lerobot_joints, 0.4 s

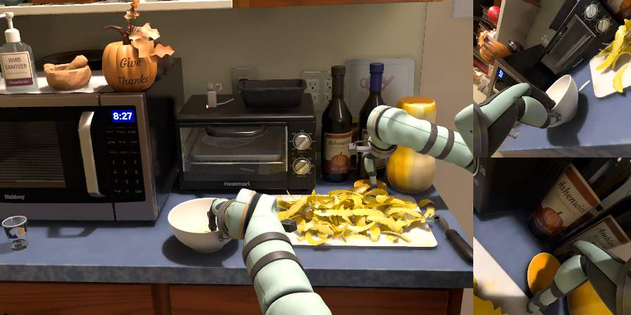R joints -36 66 70 122 107 -137 129, 256 -620 14, -1 5 -100, 7 -100 -5, 81, tips 12 -11 103, 18 89 104, 3 89 105. L joints 105 5 -59 59 72 -46 32, 580 -290 58, 22 -38 -90, -45 78 -44, 1, tips 12 -36 104, 17 -49 105, 3 -50 106. Torso joints 136. Camera 461 574 541, 9 -93 -35, -100 -8 -4
{"right_j1.pos": -36.2, "right_j2.pos": 66.1, "right_j3.pos": 70.1, "right_j4.pos": 121.8, "right_j5.pos": 107.4, "right_j6.pos": -136.9, "right_j7.pos": 128.6, "right_grip.pos": 100, "right_thumb_x.pos": 12.2, "right_thumb_y.pos": -10.8, "right_thumb_z.pos": 103.0, "right_index_x.pos": 18.0, "right_index_y.pos": 88.9, "right_index_z.pos": 104.1, "right_middle_x.pos": 3.1, "right_middle_y.pos": 89.3, "right_middle_z.pos": 105.2, "left_j1.pos": 105.4, "left_j2.pos": 5.1, "left_j3.pos": -58.8, "left_j4.pos": 58.6, "left_j5.pos": 71.7, "left_j6.pos": -45.5, "left_j7.pos": 31.9, "left_grip.pos": 1, "left_thumb_x.pos": 12.3, "left_thumb_y.pos": -35.7, "left_thumb_z.pos": 103.8, "left_index_x.pos": 17.2, "left_index_y.pos": -49.0, "left_index_z.pos": 105.1, "left_middle_x.pos": 3.3, "left_middle_y.pos": -49.7, "left_middle_z.pos": 105.6, "t1.pos": 136.1}

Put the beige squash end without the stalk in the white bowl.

{"right_j1.pos": -35.9, "right_j2.pos": 65.9, "right_j3.pos": 69.6, "right_j4.pos": 122.1, "right_j5.pos": 106.8, "right_j6.pos": -136.7, "right_j7.pos": 128.5, "right_grip.pos": 87, "right_thumb_x.pos": 13.2, "right_thumb_y.pos": -0.8, "right_thumb_z.pos": 104.0, "right_index_x.pos": 18.1, "right_index_y.pos": 79.9, "right_index_z.pos": 105.1, "right_middle_x.pos": 3.1, "right_middle_y.pos": 84.3, "right_middle_z.pos": 105.2, "left_j1.pos": 105.5, "left_j2.pos": 5.0, "left_j3.pos": -58.8, "left_j4.pos": 58.4, "left_j5.pos": 71.7, "left_j6.pos": -45.5, "left_j7.pos": 31.8, "left_grip.pos": 0, "left_thumb_x.pos": 13.2, "left_thumb_y.pos": -39.7, "left_thumb_z.pos": 102.8, "left_index_x.pos": 17.8, "left_index_y.pos": -46.6, "left_index_z.pos": 104.6, "left_middle_x.pos": 3.5, "left_middle_y.pos": -47.3, "left_middle_z.pos": 104.5, "t1.pos": 135.9}
